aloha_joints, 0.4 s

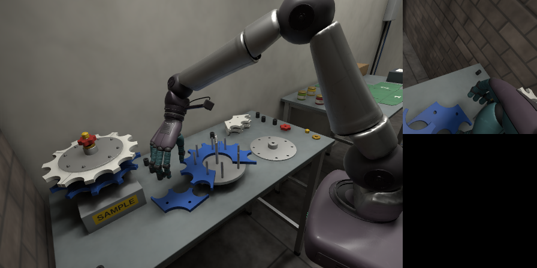R joints -9 31 0 85 39 70 -109, 513 184 993, 0 0 -100, -21 98 0, 66, tips 15 6 124, 21 87 125, 4 87 125, -12 88 122, -27 88 110. Torso joints 645. Base. Camera 112 516 1374, 57 -67 -48, -79 -61 -8
[-0.151, 0.548, 0.003, 1.491, 0.688, 1.230, -1.906, 0.69, 0.015, 0.006, 0.124, 0.021, 0.087, 0.125, 0.004, 0.087, 0.125, -0.012, 0.088, 0.122, -0.027, 0.088, 0.110, 0.645, 0.000, 0.000, 0.000]

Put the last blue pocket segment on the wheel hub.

[-0.151, 0.702, 0.063, 1.363, 0.566, 1.370, -2.137, 0.69, 0.015, 0.006, 0.124, 0.021, 0.087, 0.125, 0.004, 0.087, 0.125, -0.012, 0.088, 0.122, -0.027, 0.090, 0.109, 0.645, 0.000, 0.000, 0.000]
